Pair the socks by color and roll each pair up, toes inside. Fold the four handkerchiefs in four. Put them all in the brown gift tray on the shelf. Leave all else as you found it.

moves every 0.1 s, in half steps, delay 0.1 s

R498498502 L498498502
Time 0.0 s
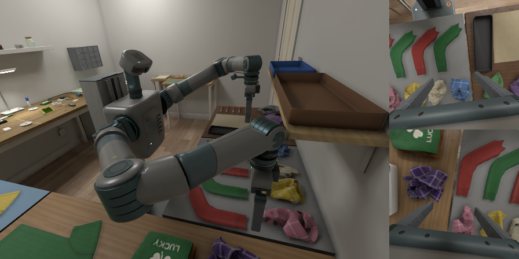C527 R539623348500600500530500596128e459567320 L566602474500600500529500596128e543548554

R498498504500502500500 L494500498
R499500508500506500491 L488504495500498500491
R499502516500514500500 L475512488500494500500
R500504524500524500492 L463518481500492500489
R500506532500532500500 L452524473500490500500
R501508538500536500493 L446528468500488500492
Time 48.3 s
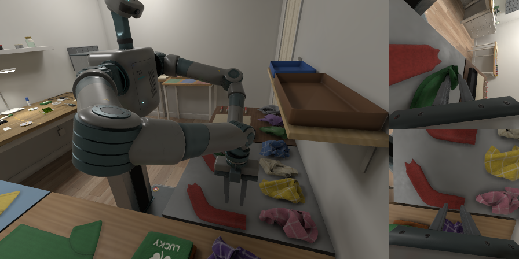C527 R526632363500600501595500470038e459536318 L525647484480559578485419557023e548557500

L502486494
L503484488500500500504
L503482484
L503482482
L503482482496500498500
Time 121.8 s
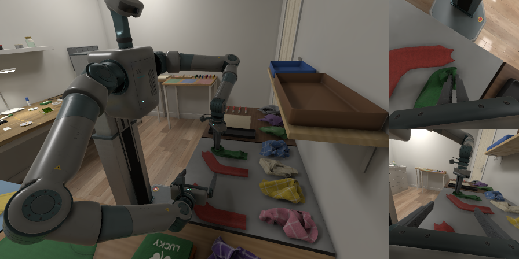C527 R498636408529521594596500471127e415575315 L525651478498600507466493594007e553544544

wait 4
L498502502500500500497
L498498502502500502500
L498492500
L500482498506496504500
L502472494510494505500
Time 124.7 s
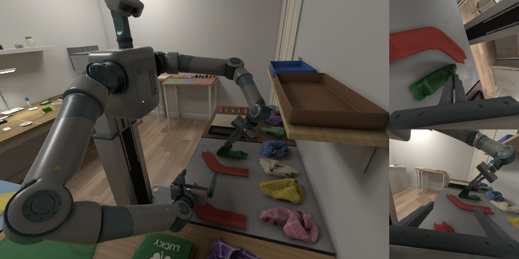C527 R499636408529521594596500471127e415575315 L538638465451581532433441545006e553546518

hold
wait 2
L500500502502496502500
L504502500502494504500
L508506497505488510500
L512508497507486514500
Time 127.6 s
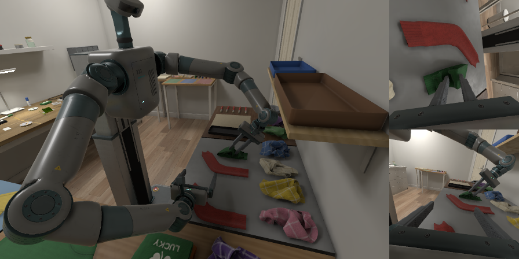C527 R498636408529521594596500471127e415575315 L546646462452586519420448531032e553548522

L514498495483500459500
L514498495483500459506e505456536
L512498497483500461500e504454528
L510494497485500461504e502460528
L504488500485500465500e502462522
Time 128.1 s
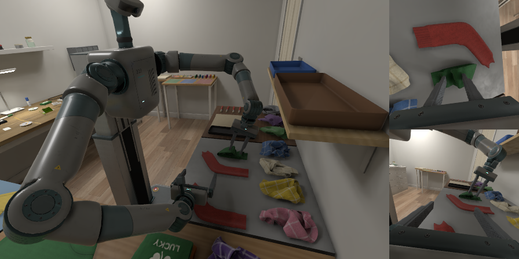C527 R498636408529521594596500471127e415575315 L549646460481598508409480535053e554537530

L498478500488500471500
L492472505490500479500
L488464507493500484500
L486460507493500486500
L484462507495500488503
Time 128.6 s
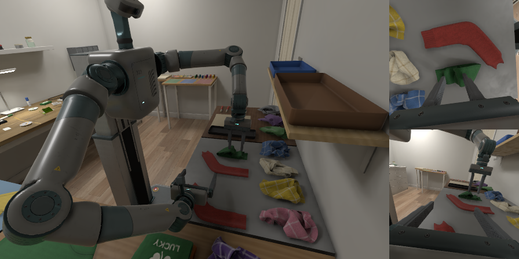C527 R498636408529521594596500471127e415575315 L549641461501600500407501536053e554529535

L486468507497500490500
L490476505498500494500
L494486504
hold
hold
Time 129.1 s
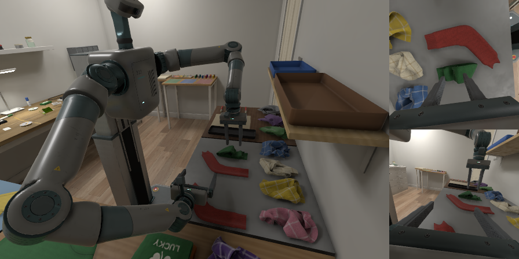C527 R498636408529521594596500471127e415575315 L547635461506600497407507536056e554526536

L498498502
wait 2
L494502502500498498496
L490506505500498498486
L481512509498498496500
L477516514498496494491
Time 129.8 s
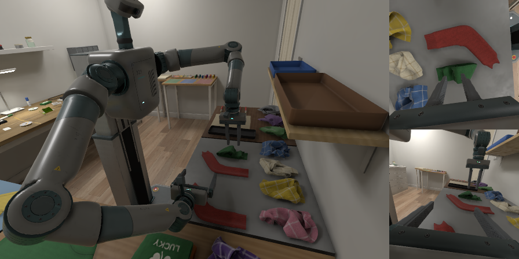C527 R499636408529521594596500471127e415575315 L546636461507600498407507535042e554527536

L473522516497496492500
L475524514497496492500
L479524510497498492500
L486524505498498494500
L492522503498498494500e502518494
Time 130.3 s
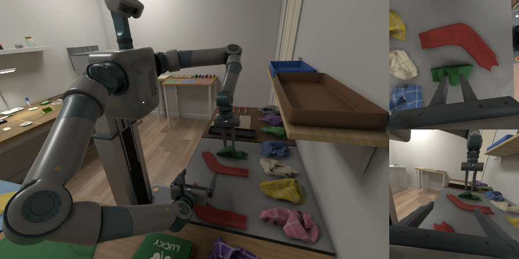C527 R498636408529521594596500471127e415575315 L541641464513599496406513533033e554532537

L498524502e502516494
L500522502498500494500
L500524504
L498522504498500494497
L498520502
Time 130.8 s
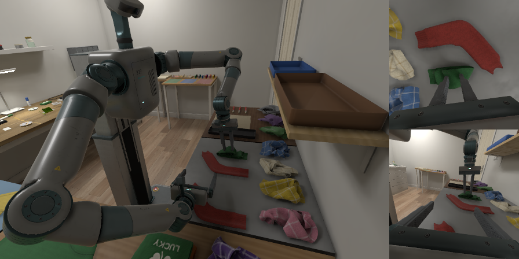C527 R499636408529521594596500471127e415575315 L540646464516599495407517532032e554536536

L498514502
L500510502500500498500
hold
hold
hold
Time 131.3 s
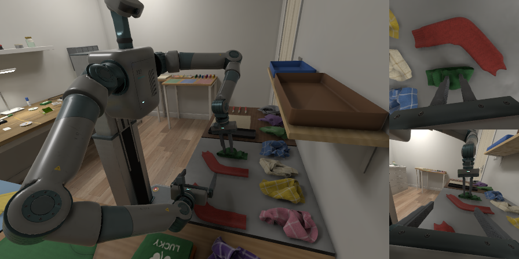C527 R498636408529521594596500471127e415575315 L540649464518598494407519532030e554538535

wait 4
L498502502500500504500
L498506502503500508500
L500508502503500512500
L498508502503502514500
L500506502
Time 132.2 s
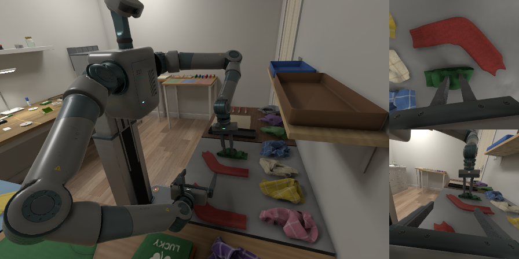C527 R498636408529521594596500471127e415575315 L540650464513599496406514532030e554538535

L498504502500500506500
L498498502500500500500
L498498502500500496500
hold
hold
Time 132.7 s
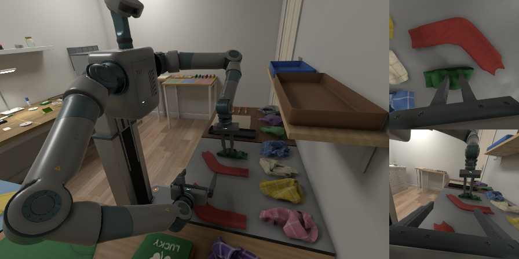C527 R498636408529521594596500471127e415575315 L540650464511599496406512533030e554538535

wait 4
L500502504
L500502504498500498494
L502502502
L502502502498498498497
L504500502
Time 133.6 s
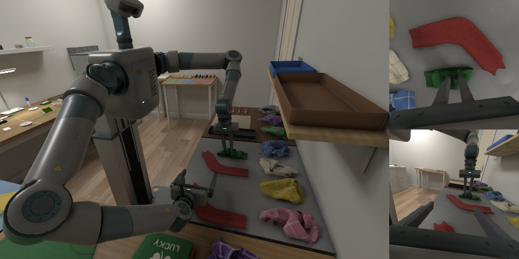C527 R498636408529521594596500471127e415575315 L541650464512599495406513533022e554538536

L504500502500500500497
hold
L502502502500500500497
L502502502
L504502502500500502497
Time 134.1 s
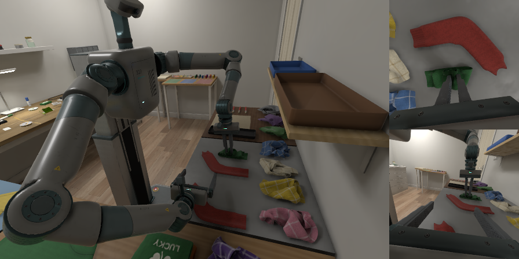C527 R498636408529521594596500471127e415575315 L542650464512599495406513533017e554538536

L504500502
L504500502502500504497
hold
hold
L500500502
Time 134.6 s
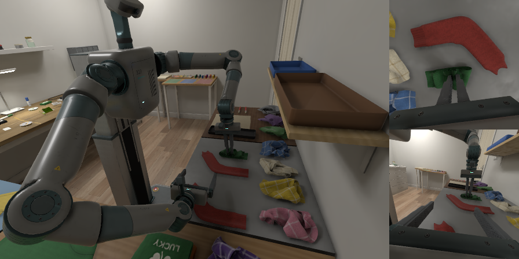C527 R498636408529521594596500471127e415575315 L542650464510599496406511533012e554537536

hold
hold
L500502502
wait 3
L500500502500500500497
hold
L500502502500500500507
hold
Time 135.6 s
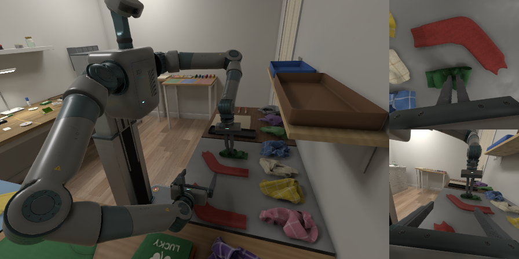C527 R498636408529521594596500471127e415575315 L543650463510599496406510533012e554537535

hold
hold
L500500504500500500507
hold
L500500504500500500506
L500498502500500502500
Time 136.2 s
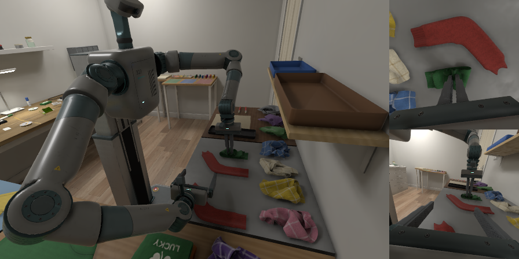C527 R498636408529521594596500471127e415575315 L543650463509600496406510533008e554537536

L498496502502500504500
L500488502505500512500
L500480502507500520500
L500470502510500527500
L500466500510500529500
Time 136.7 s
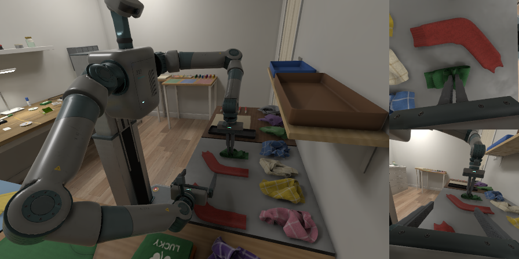C527 R499636408529521594596500471127e415575315 L543647464499600501406499533008e554535535

L500466500510500531500
L498468500510500533500
L498468500512500533500
L498470500512500533500
L498472500512500533500
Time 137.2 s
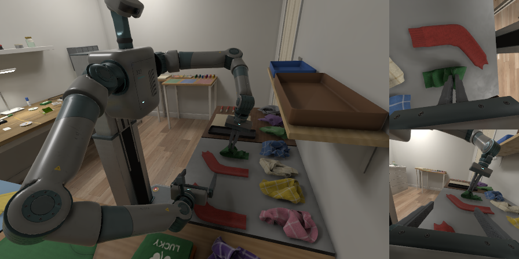C527 R499636408529521594596500471127e415575315 L543640463474596509409473531008e554535532

L500474500510500531500
L502478500510500531500
L504484500510500531500
L506488500510500531500
L506490502510500529500
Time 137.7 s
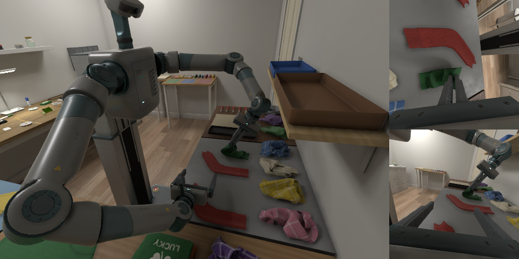C527 R498636408529521594596500471127e415575315 L544636463451586516419449528008e554541525

L504492502508500524500
L502494500505500516500e496516466
hold
hold
hold
